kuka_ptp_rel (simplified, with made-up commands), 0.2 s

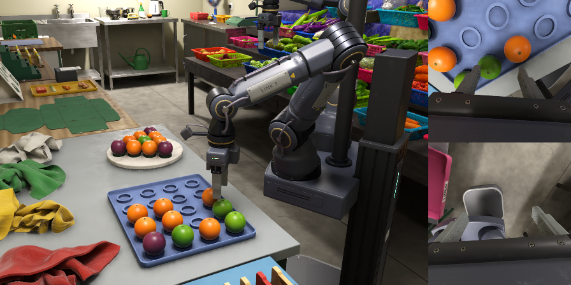R joints -2 6 19 77 -21 104 17, 384 -225 330, 0 0 -100, 0 -100 0, 110. L joints -7 -30 -64 115 -40 66 -23, 100 521 82, 1 -1 -100, 37 -93 1, 64. Torso joints 462. Base. Camera -442 1309 586, 54 -76 -37, -81 -58 0

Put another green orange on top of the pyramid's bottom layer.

R: PTP_REL {A1 -0.02, A2 0.02, A3 0.01, A4 -0.08, A5 -0.01, A6 0.06, A7 0.00}
L: PTP_REL {A1 -0.73, A2 -1.13, A3 -2.42, A4 -1.64, A5 -0.89, A6 0.57, A7 -2.25}
